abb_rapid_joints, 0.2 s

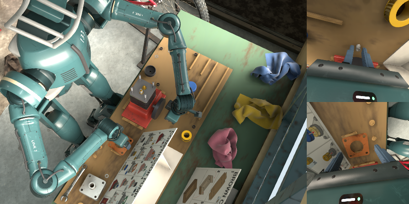R joints 79 46 -100 124 -107 71 -3, 346 -122 65, 2 14 -99, -99 11 -1, 96. L joints 87 16 -112 70 107 -77 48, 480 89 39, -26 1 -97, -2 -100 0, 25. Torso joints 385. Base. Camera 750 -527 1696, -20 35 -91, 87 48 -1
T_ROB_R: MoveAbsJ [78.8,45.9,-100.4,124.2,-107.0,71.4,-3.3], vmax, fine, tool0;
T_ROB_R: g_MoveTo 95.9;
T_ROB_L: MoveAbsJ [86.6,16.3,-112.2,69.8,107.2,-77.0,48.4], vmax, fine, tool0;
T_ROB_L: g_MoveTo 24.5;
Set_torso [384.8];
Set_base [0.0,0.0,0.0];

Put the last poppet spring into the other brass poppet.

T_ROB_L: MoveAbsJ [86.4,16.2,-112.2,69.7,107.1,-76.7,48.4], vmax, fine, tool0;
Set_base [-0.1,0.0,0.0];
